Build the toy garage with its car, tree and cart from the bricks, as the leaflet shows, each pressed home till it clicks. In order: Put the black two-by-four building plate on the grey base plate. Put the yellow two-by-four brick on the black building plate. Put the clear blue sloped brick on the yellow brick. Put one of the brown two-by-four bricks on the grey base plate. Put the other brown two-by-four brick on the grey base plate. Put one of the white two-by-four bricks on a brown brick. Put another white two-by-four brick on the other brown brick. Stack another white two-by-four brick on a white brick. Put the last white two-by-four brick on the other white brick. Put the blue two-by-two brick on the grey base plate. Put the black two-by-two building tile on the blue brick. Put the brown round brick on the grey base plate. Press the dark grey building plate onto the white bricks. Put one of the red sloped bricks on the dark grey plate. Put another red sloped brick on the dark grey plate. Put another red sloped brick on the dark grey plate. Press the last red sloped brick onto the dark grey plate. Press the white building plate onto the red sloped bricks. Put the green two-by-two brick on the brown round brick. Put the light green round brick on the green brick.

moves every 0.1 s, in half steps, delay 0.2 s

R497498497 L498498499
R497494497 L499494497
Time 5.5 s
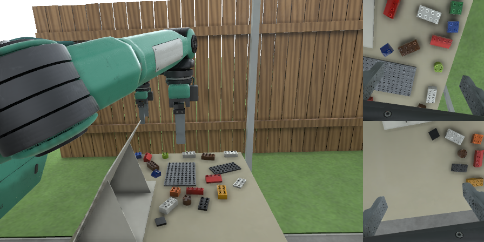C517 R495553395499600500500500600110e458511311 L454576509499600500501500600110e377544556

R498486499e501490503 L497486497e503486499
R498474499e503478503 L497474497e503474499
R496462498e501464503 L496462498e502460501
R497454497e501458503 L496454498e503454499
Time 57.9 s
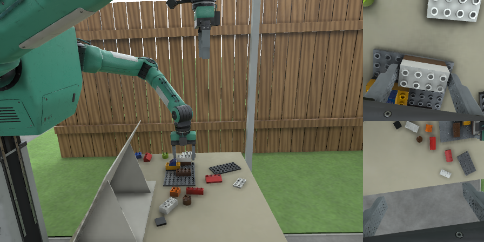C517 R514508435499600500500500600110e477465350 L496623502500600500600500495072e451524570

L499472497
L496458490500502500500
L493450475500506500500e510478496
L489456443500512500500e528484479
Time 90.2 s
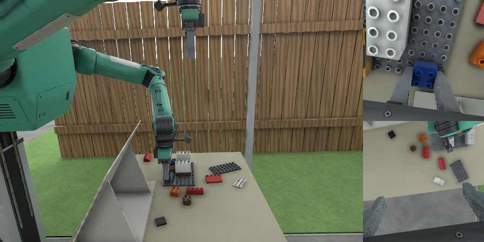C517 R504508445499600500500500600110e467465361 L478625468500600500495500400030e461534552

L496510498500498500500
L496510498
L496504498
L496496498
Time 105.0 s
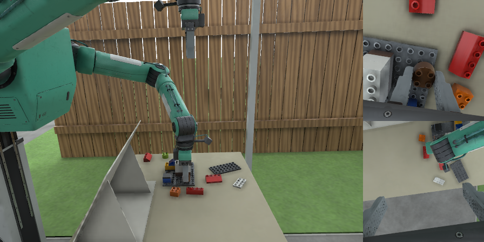C517 R504508445499600500500500600110e467465361 L497625462500600500495500400030e467530542

L498510499
L498502499
L496494498
L496500500
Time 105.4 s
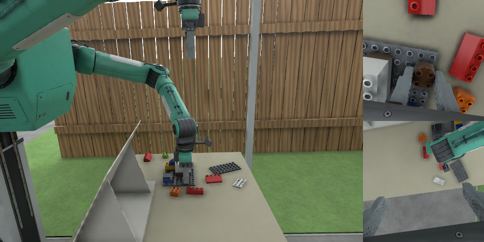C517 R504508445499600500500500600110e467465361 L497627462500600500495500400030e467531541

L497510501
L497514501
L497516501
L497514501
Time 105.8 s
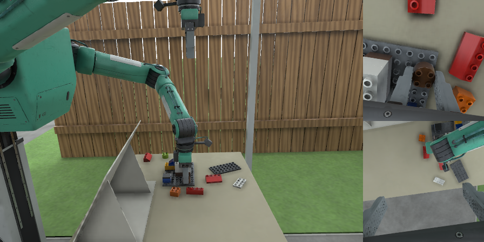C517 R504508445499600500500500600110e467465361 L497627462500600500495500400030e467531541

hold
hold
L497506501
L498500499500500500510
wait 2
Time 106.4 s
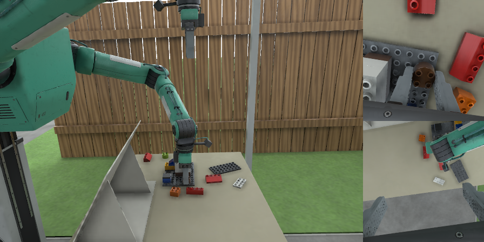C517 R504508445499600500500500600110e467466361 L497627462500600500495500400030e467532541

hold
L498494499
L498482499
L498466499
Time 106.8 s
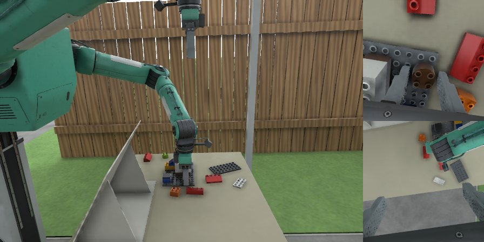C517 R504508445499600500500500600110e467465361 L497628462500600500495500400040e467532541

L498440499e508462508
L498420499
L507418503500498500500
L516434513500496500527
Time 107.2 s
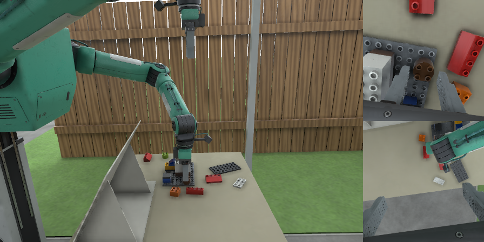C517 R504508445499600500500500600110e467465361 L497619462500600500495500400040e468525543

L546452530500488500500
L573468548500480500500
L595482564499474502500
L605490570500472500500e499496502
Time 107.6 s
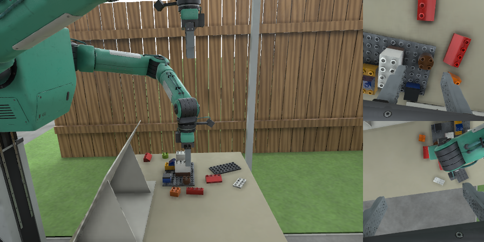C517 R504508445499600500500500600110e467465361 L502607465500600500499500400062e468520546

L608498573500472500500e505500489
L605500570501472498500
L591512562501474498500
L573522548501480498500
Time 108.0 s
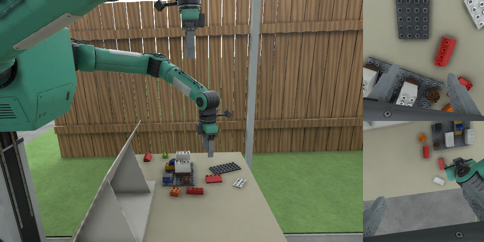C517 R504508445499600500500500600110e467465361 L524605479499600500519500402067e467519548

L544540529501488498500
L519554512
L503558503
L498554499e503530471
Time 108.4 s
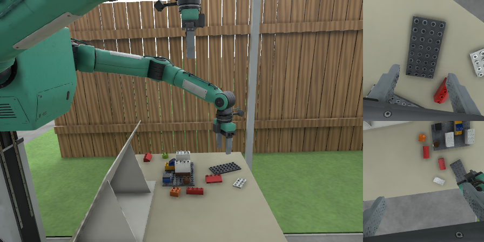C517 R504508445499600500500500600110e467465361 L540609490500600499533500406067e468523543

L496538498
L498520499
hold
L496500498
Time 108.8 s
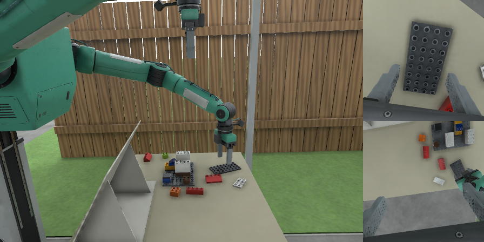C517 R504508445499600500500500600110e467465361 L541621490500600500534500406067e468529539

hold
hold
L499510497
L502522496
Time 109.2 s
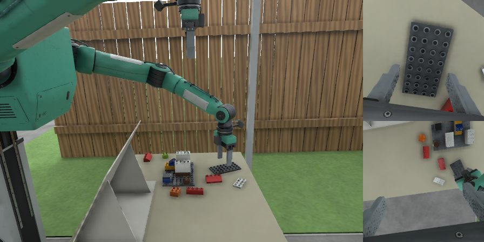C517 R504508445499600500500500600110e467465361 L541622490500600500533500406067e468530538

L502528496
L501524498
L498518499
L496510498
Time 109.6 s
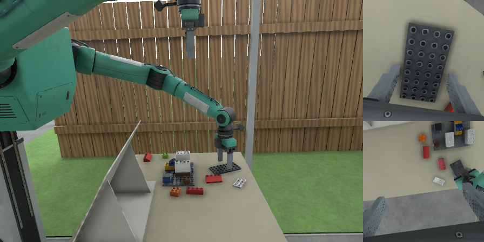C517 R504508445499600500500500600110e467465361 L541626490500600500533500406067e468532536

L497504501
L498500499500500500460
L498498499500500500460
L496496498500500500460
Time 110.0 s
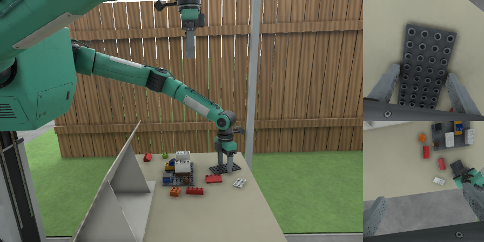C517 R504508445499600500500500600110e467465361 L541629490500600500533500406067e468534534

L496498500502500501490
L497496501502500501490
L498484499500500500490
L498470499
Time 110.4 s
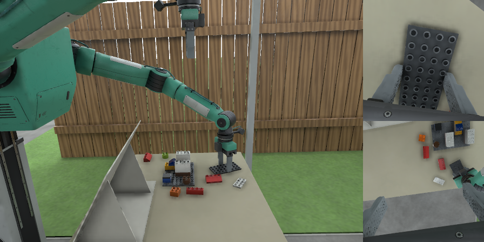C517 R504508445499600500500500600110e467465361 L541629490500600500533500406060e468534534

L492448499500496500500
L484434496500490500500e502462527
L468430493500476500500e500456537
L448442489500464500500
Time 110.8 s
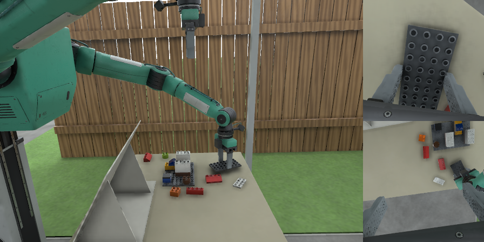C517 R504508445499600500500500600110e467465361 L541624490500600500534500406060e468531537

L428454485500450500500
L415464482499438502500
L406474482499432502500e482482542
L402480481499430502500
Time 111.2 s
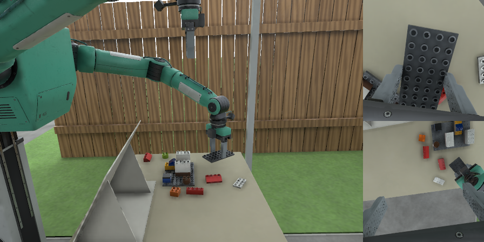C517 R504508445499600500500500600110e467465361 L531611488501600500557500418060e466523548

L400484480500428500500
L402488481502428501500
L415492482499438502500
L427498482499448502500
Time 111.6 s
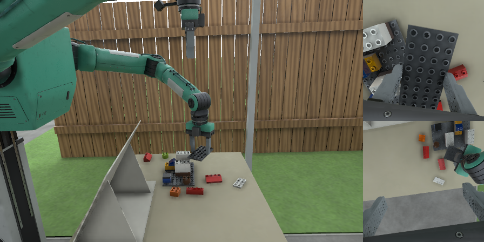C517 R504508445499600500500500600110e467465361 L509607484501600500592499461060e461520559

L450508490499464502500e496506505
L471518492500478500500e502506496
L486518496e503510493
L494514498e500514496
